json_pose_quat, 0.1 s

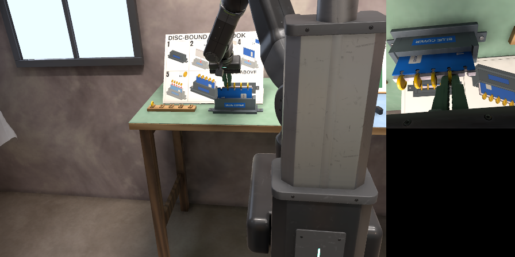R 604 248 116, 49 -1 -87, 0 100 -1, 4. Base. Camera -708 87 551, 88 21 -42, 20 -98 -7
{"arm": {"position": [0.604, 0.248, 0.116], "rotation": [0.254, 0.000, 0.967, -0.006], "gripper": 0.004}, "base": [0.000, 0.000, 0.000]}

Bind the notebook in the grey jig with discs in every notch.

{"arm": {"position": [0.604, 0.248, 0.113], "rotation": [0.253, 0.001, 0.967, -0.002], "gripper": 0.014}}
